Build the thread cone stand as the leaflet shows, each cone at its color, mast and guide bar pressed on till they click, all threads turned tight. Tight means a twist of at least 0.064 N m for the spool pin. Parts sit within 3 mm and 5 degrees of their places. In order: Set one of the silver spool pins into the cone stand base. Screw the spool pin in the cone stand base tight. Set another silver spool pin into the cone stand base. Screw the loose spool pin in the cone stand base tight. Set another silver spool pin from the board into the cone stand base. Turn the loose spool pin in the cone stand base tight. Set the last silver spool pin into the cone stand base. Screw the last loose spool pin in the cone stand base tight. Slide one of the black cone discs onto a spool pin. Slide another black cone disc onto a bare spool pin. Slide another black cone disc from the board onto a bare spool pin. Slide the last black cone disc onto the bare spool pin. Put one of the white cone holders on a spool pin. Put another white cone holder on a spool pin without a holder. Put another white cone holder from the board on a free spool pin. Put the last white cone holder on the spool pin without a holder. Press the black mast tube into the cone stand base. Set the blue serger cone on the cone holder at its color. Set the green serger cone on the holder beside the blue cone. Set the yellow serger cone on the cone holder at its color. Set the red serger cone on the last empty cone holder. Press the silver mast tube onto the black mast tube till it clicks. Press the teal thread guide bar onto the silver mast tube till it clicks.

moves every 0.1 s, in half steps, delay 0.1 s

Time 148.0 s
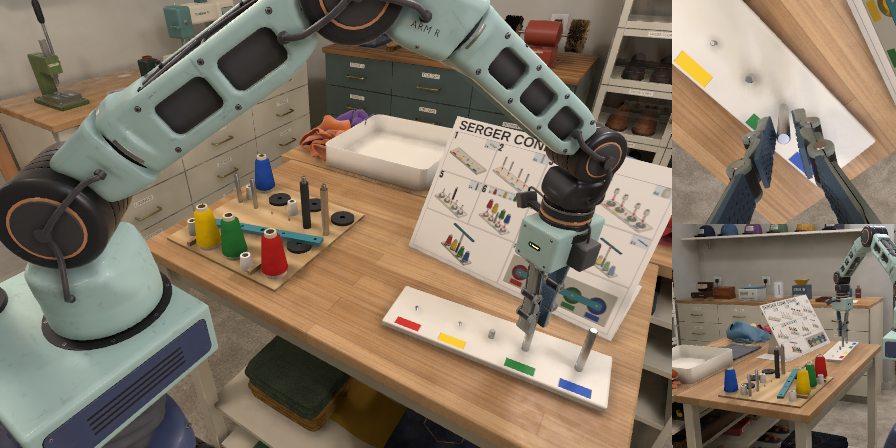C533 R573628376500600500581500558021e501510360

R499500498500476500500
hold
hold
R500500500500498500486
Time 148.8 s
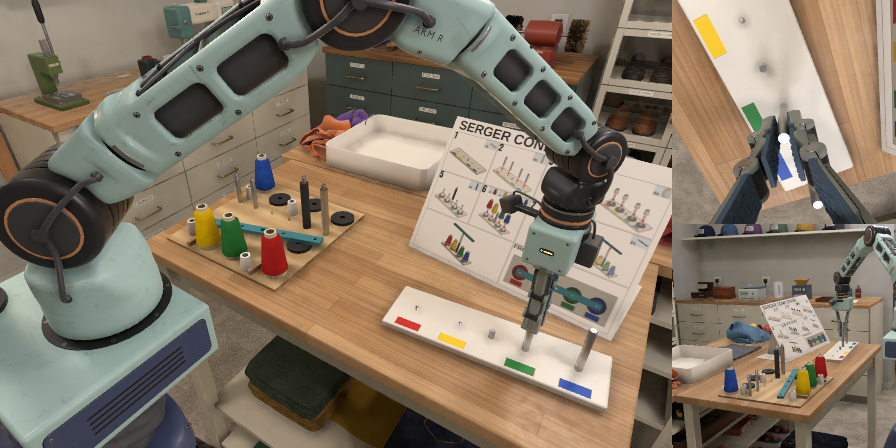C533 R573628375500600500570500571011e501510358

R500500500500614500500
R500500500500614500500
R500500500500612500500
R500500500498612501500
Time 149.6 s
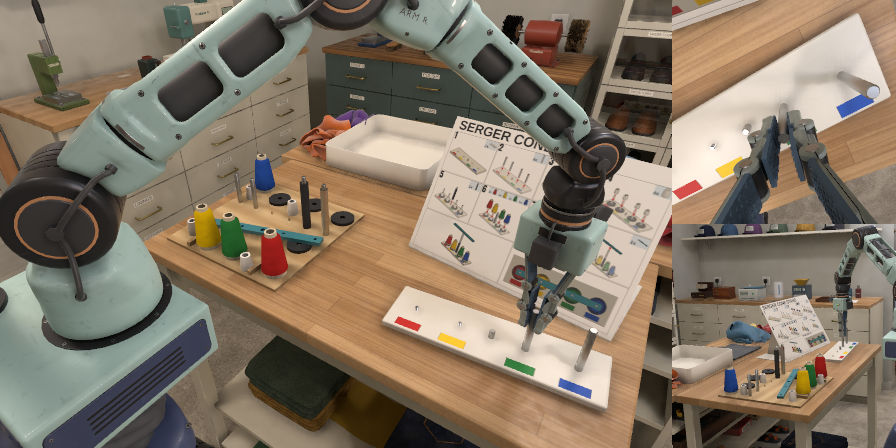C533 R573628375500600500571500429011e499510372

R500500500500614500500
R500500500498612501500e491512540
R500500500498612501500
R500500500500612500500
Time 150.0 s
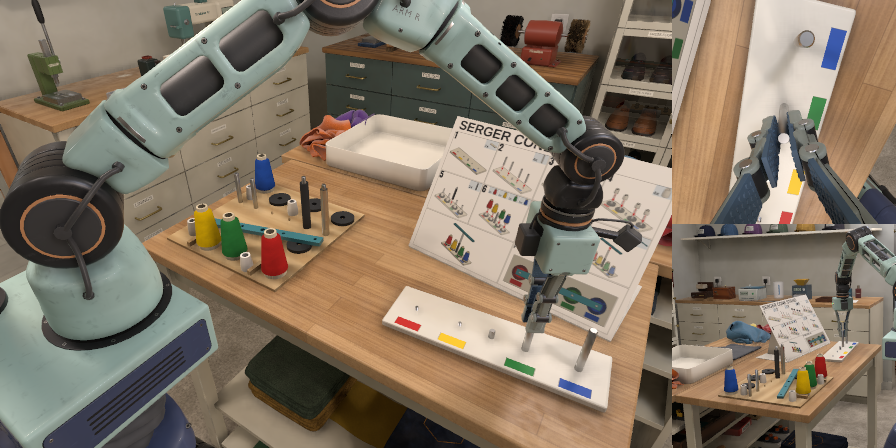C533 R573628375500600500484500401011e498512379

R500498500499612498500
R500498500497614500500
R500498500500614500500
R500500500500612500500
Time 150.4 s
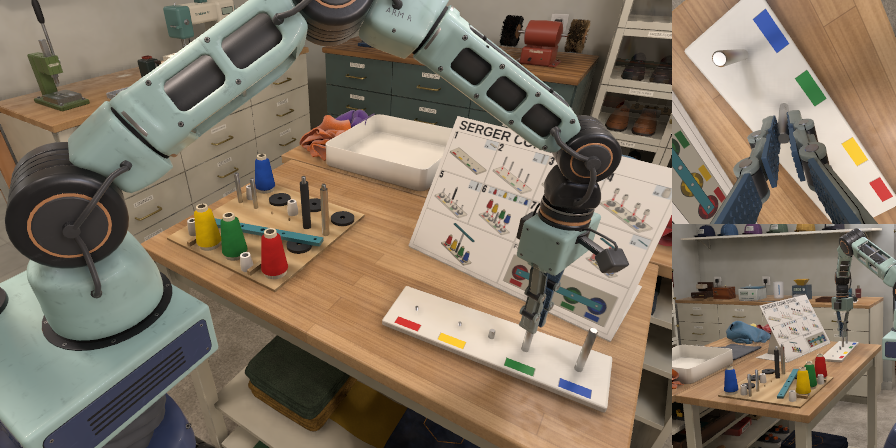C533 R573628376500600500422500438011e497515386

R500500500500612500500
R500500500500614500500
R500500500500614500500
R500498500498612501500e495526532
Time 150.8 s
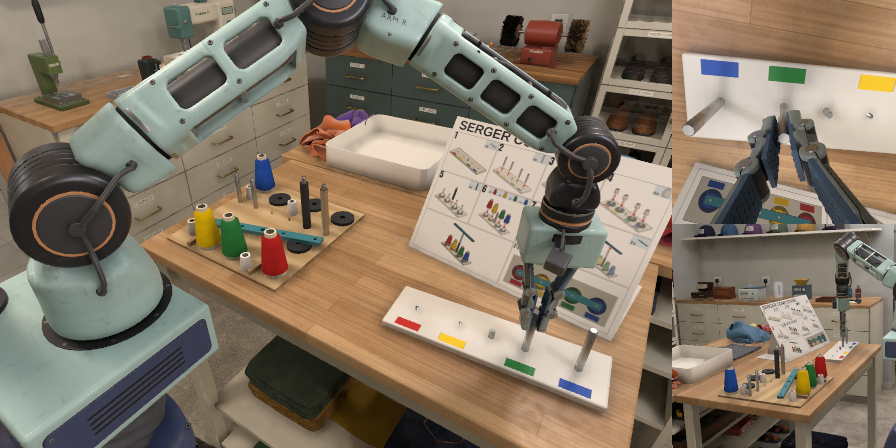C533 R573628376500600500404500527011e496519392

R500498500498608501500
R500498500497584500500
R499498498499560498500
R499500498500532500500
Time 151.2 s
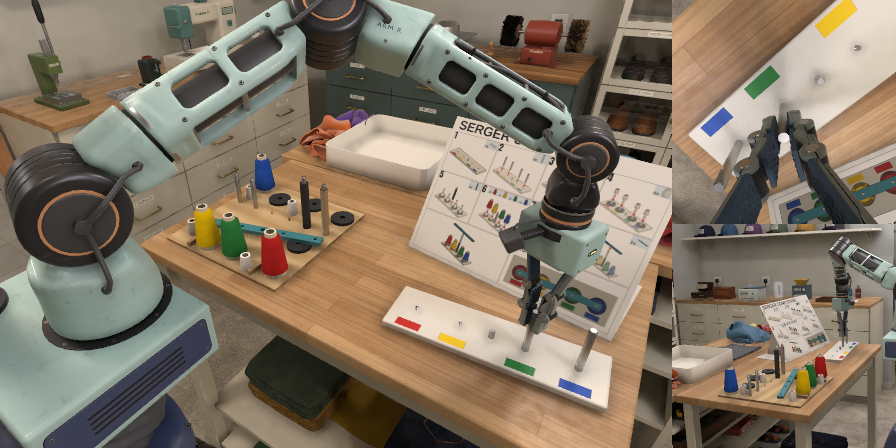C533 R573628376500600499448501586011e495523397

hold
hold
R500500500500518500500
R500500500500532500500
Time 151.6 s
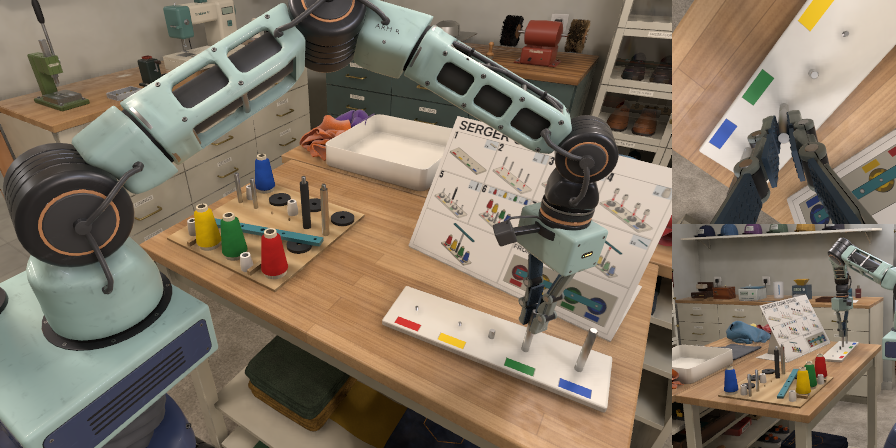C533 R573628376500600499461501592011e495524398

R500500500500524500500
hold
hold
R500500500500500500511
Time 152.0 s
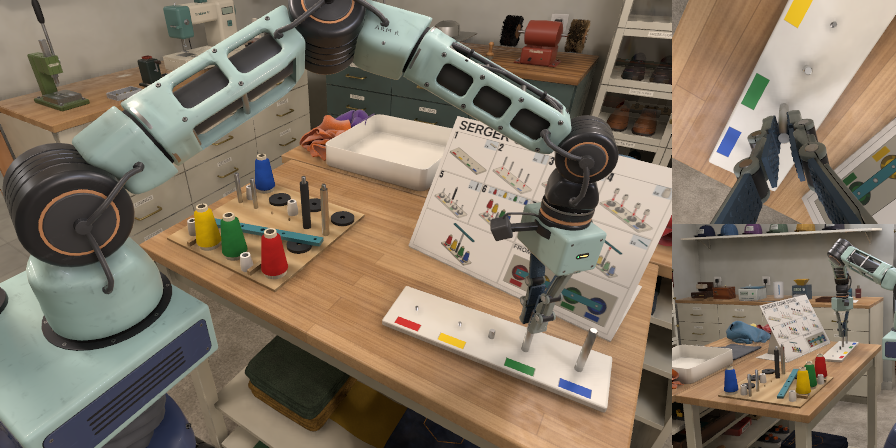C533 R573628376500600500475500597011e495525399

hold
hold
hold
hold
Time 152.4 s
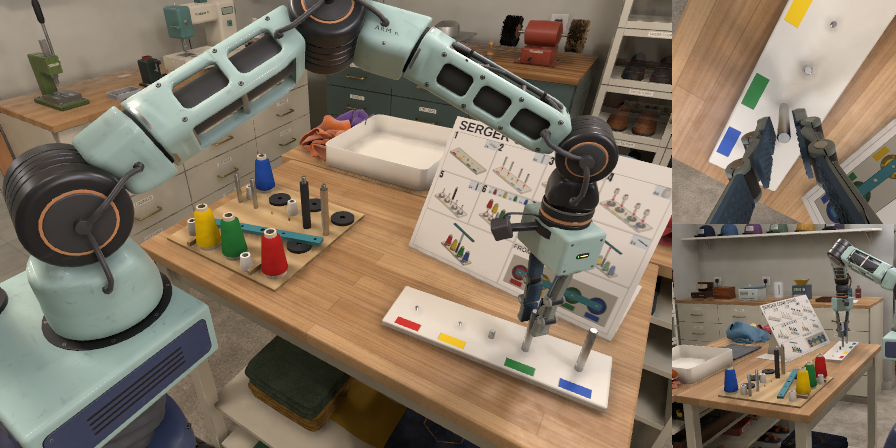C533 R573628376500600499475500597022e495525399

hold
R500476500500478500500
R500448500500454500500
R497416502500430500500
R489400509500412500508
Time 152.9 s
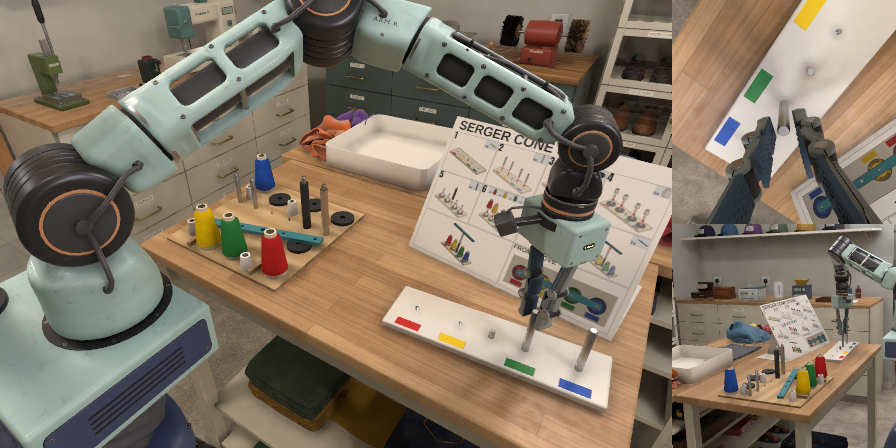C533 R573625376500600499465501594022e494521397

R465404530500404500500
R439426556500404500500e432428508
R420452576498402501500
R409474585498402501500
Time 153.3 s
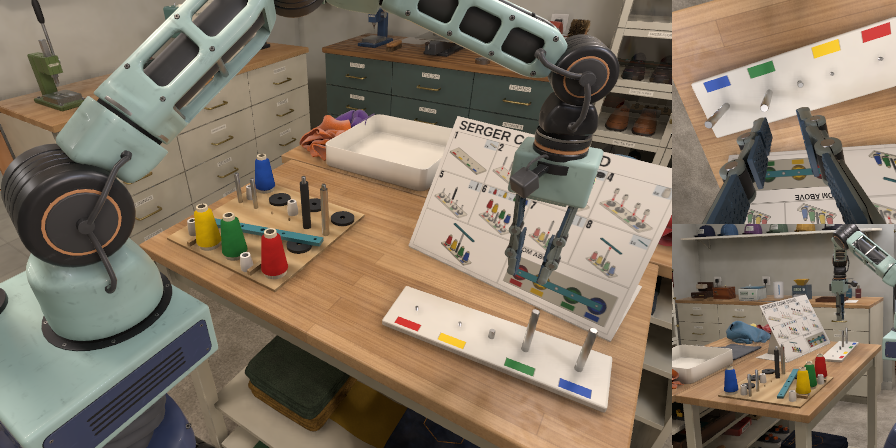C533 R566604382501600500411501546030e483506396

R406492587500404503500
R406500584500406503500
R406504587498404501500
R404506588500404500500
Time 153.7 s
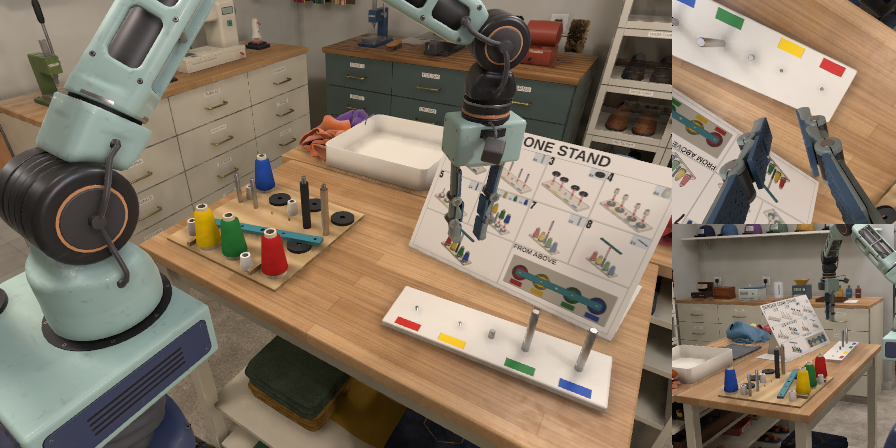C533 R549600398501600499401501484030e467493397

R406506587501404502500
R406506584500404503500
R406506587500404503500
R406506587501406502500
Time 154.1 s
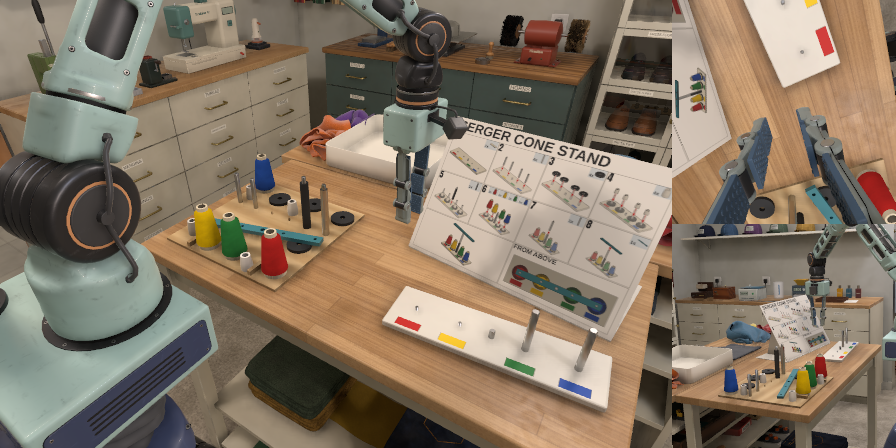C533 R526602420501600499444500417030e455486395

R404506588501404502500
R403506587500408500500
R404506588500422500500
R406504587501442502500
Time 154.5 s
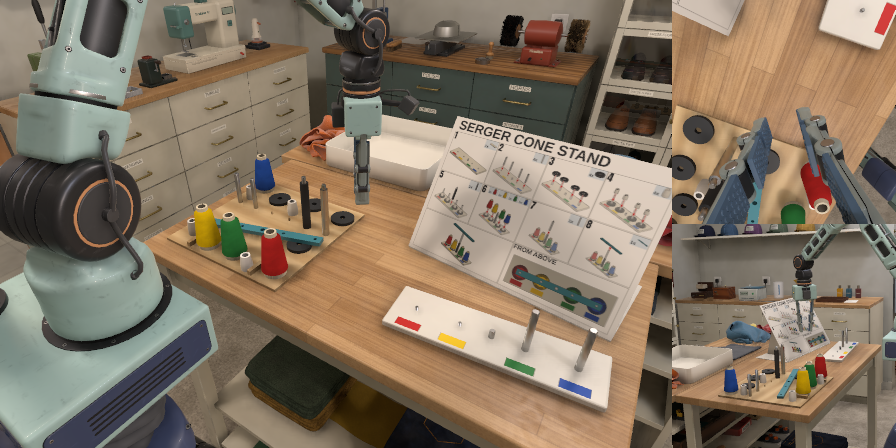C533 R506603439501600500512500401030e447483395

R406504587501468502500
R406506587
R405508586
R405506586e458522541
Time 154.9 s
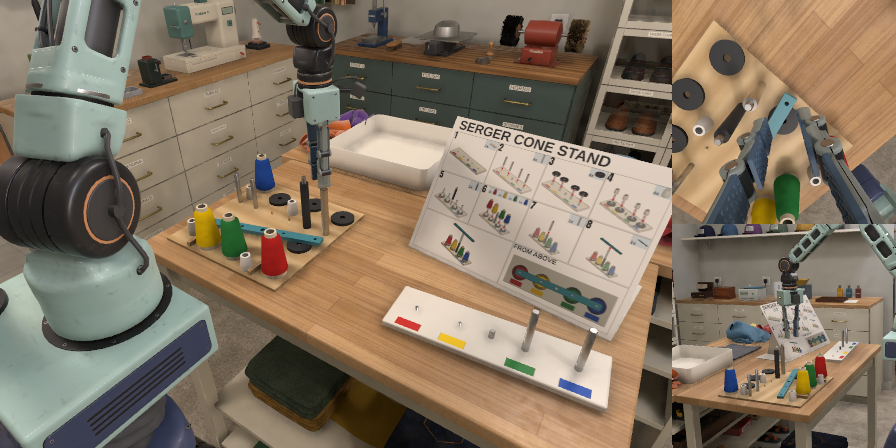C533 R486604458501600500539499408030e441485400

R406506587
R406506587
R404506588
R407508586
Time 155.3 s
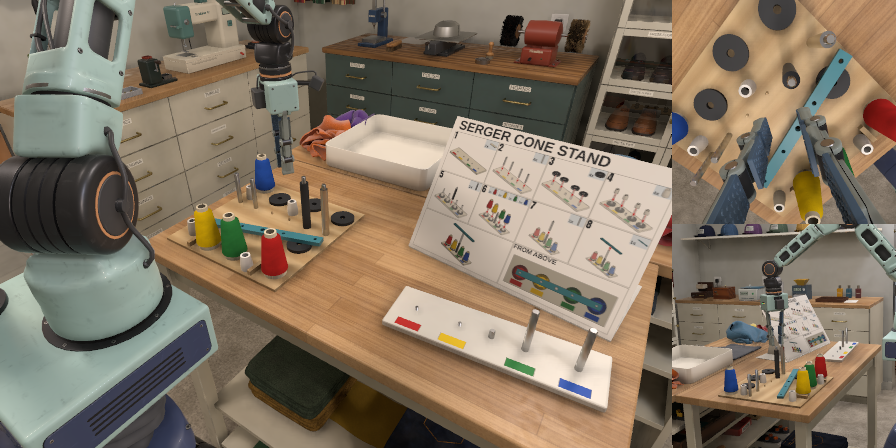C533 R465606477501600500538499408030e432490409

R412520579
R422534569
R449540548
R476538524
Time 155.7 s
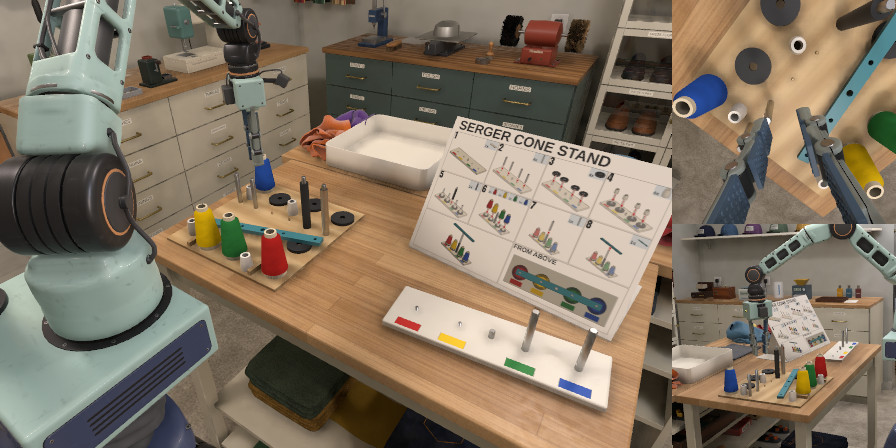C533 R446610495501600500538499408030e425500419

R493524508
hold
hold
hold
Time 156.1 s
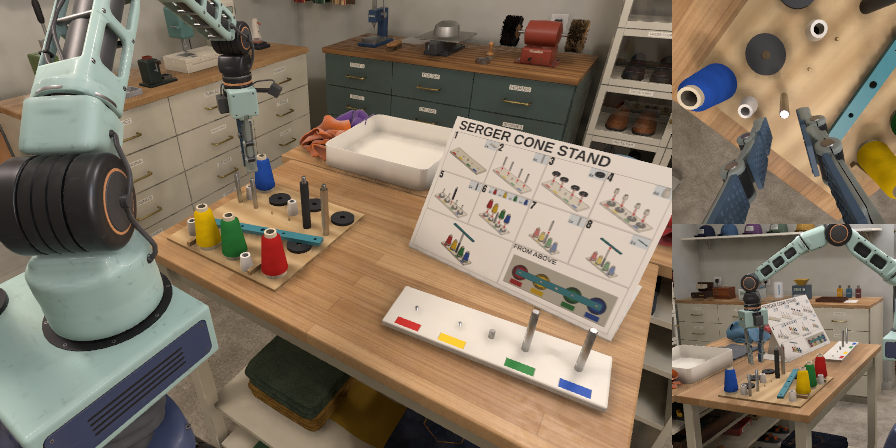C533 R443615498501600500538500408030e424504423

hold
hold
R502516499
R502534499
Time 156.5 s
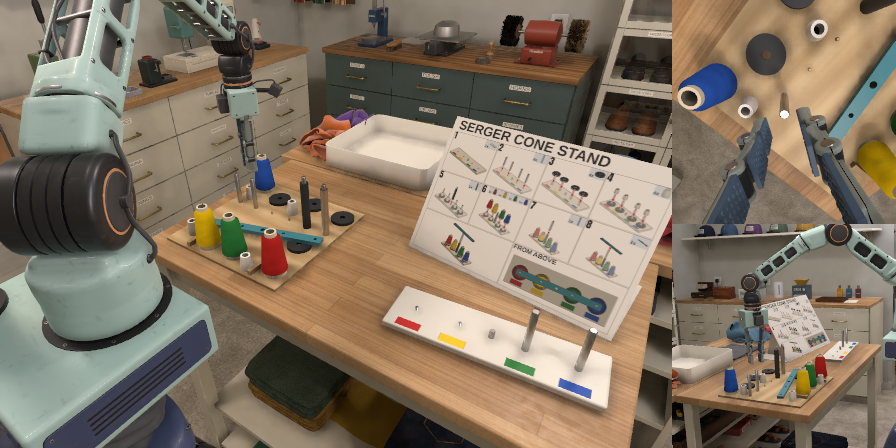C533 R443615498501600500538500408030e424504422

R500550500
R501554502
R500552500
R500540500500500500470
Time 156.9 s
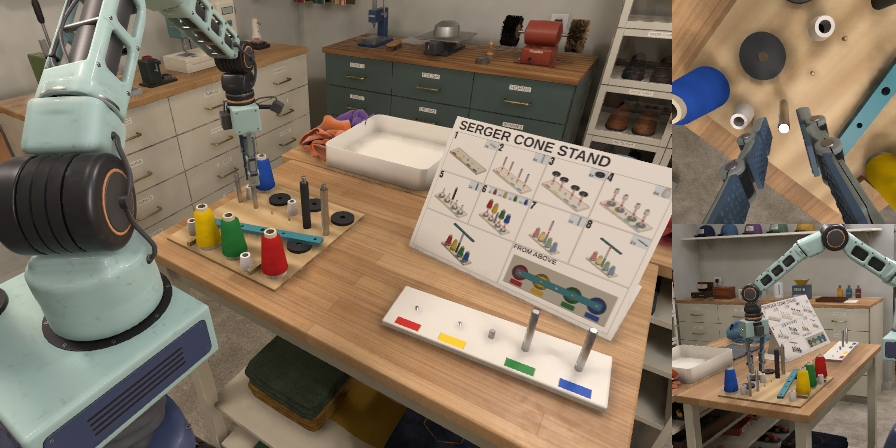C533 R443626498501600500538500408030e424508426

R500522500
R500510500
hold
hold
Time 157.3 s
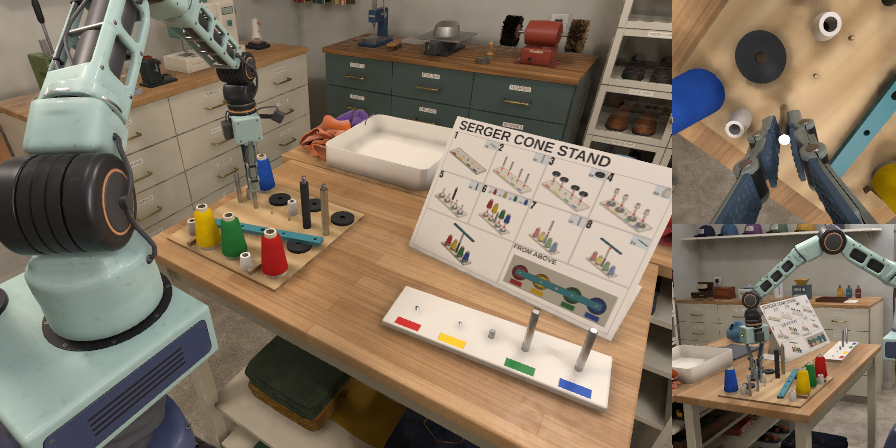C533 R443630498501600500538500408011e425511427

R500480500
R502456496
R511436476
R524434450
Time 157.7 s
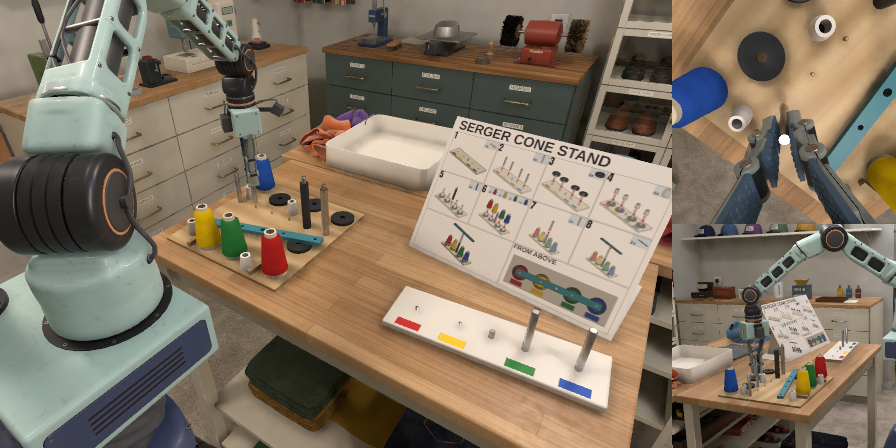C533 R443626498501600500538500408011e424508426

R539452421
R552472401
R557488391
R563496392
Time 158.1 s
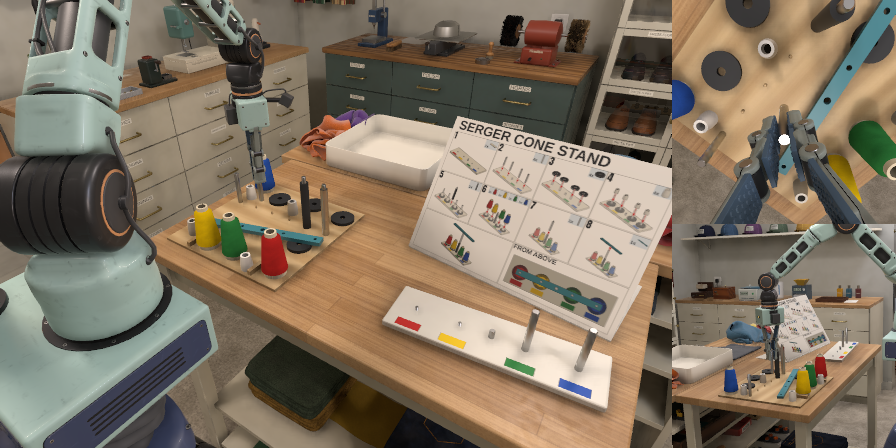C533 R452615479501600501538501408011e427494414

R567502394
R569502394
R572502400
R576502402
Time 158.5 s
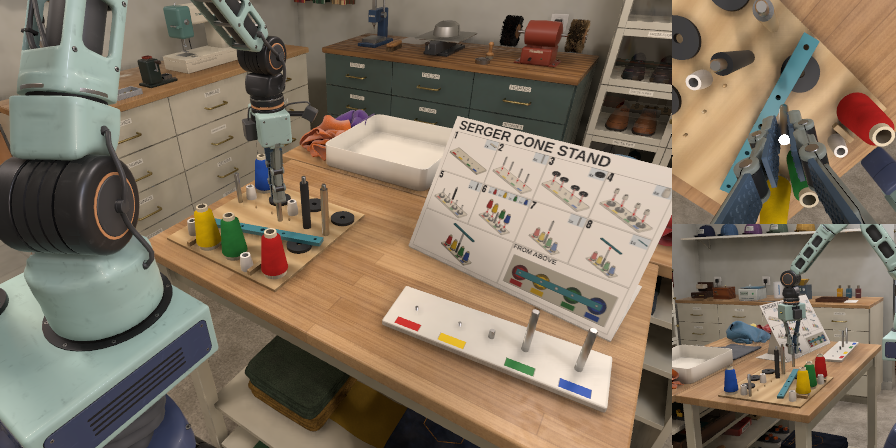C533 R466616456500600501538501408011e434485402

R580502404
R584502406497496500500
R586502412497478500500
R588504415500454500500
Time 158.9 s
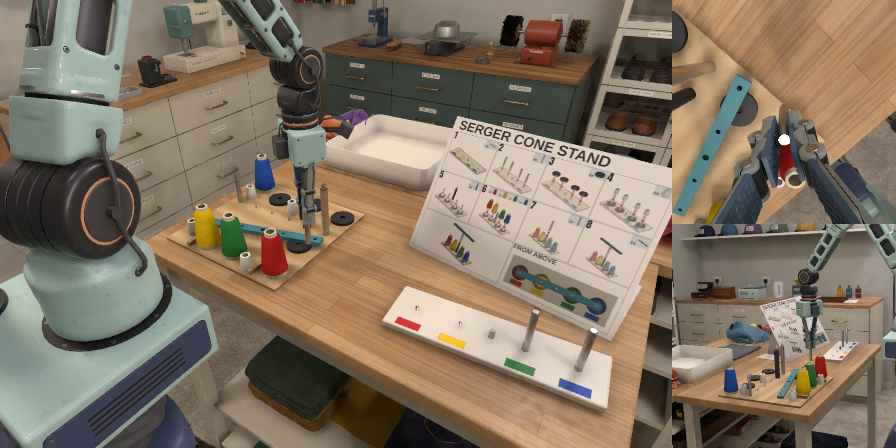C533 R481616438500600500539500408011e442481393

R591502418500428500500
R595502420499408498500
R599502425499400498500
R603502427499398498500e562510469
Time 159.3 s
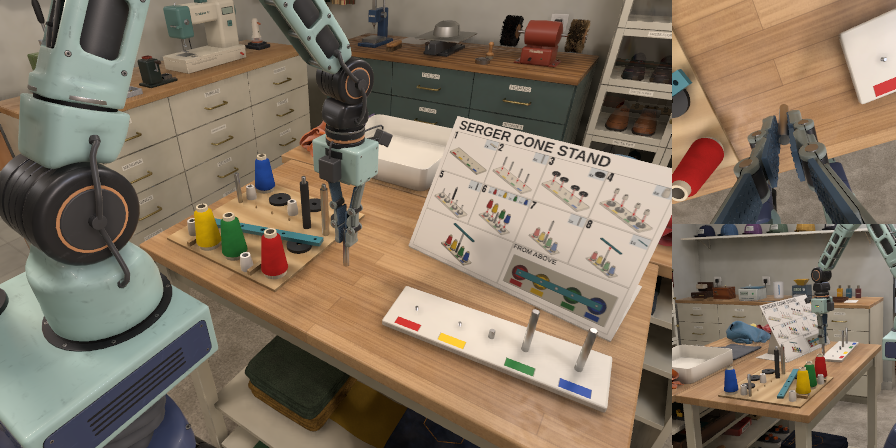C533 R503617417500600500584500446011e454481385

R602502429500400500500e562514469
R605502433500398500500
R607502436500400497500
R610504439500398497500
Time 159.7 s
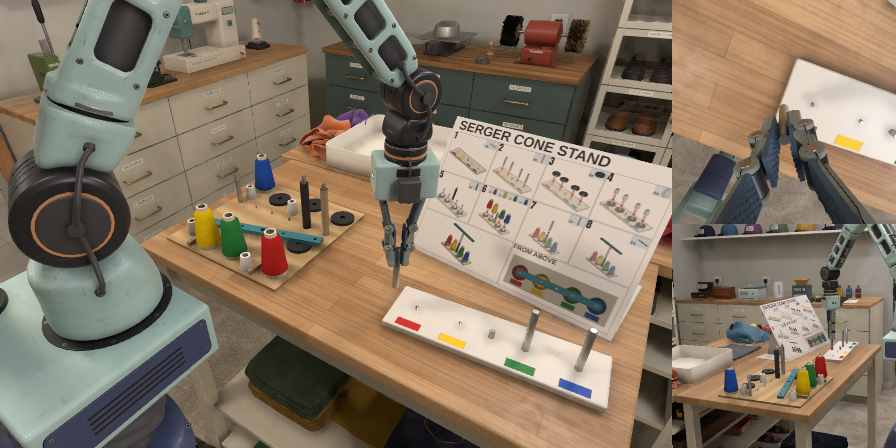C533 R523617404499600500600501507011e468484377

R603510447500398497500
R593520457500402500500
R566528471499418498500
R536532484500438497500
